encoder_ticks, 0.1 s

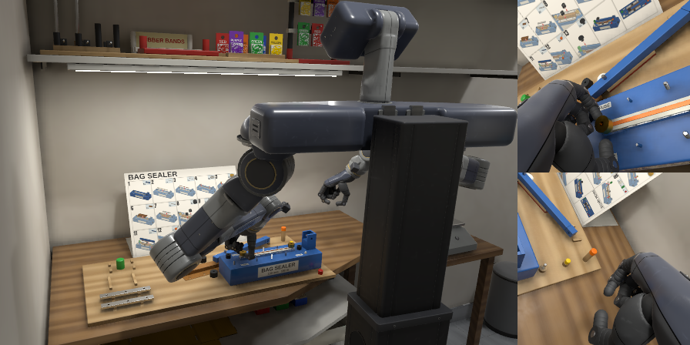R joints 56 75 -87 88 85 -56 -16, 543 -199 180, 0 0 -100, 71 71 0, 10, tips 17 30 107, 18 65 108, 7 44 74, -10 40 66, -22 39 60. L joints 57 41 -105 115 3 -93 79, 421 161 81, 0 0 -100, -92 -40 0, 14, tips 16 -28 106, 17 -69 108, 6 -44 74, -10 -41 66, -21 -39 60. Torso joints 647. Base. Camera -736 491 657, 92 -30 -25, -30 -95 3
2688,2905,1056,3053,3014,1409,1863,10,17,30,107,18,65,108,7,44,74,-10,40,66,-22,39,60,2702,2517,853,3355,2083,985,2947,14,16,-28,106,17,-69,108,6,-44,74,-10,-41,66,-21,-39,60,647,0,0,2048

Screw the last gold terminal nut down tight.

2690,2905,1056,3056,3013,1410,1863,10,17,29,107,17,64,108,6,44,74,-10,40,65,-21,39,60,2642,2497,884,3339,2071,962,2956,14,16,-27,106,18,-67,108,6,-44,74,-10,-41,66,-21,-40,60,647,0,0,2048
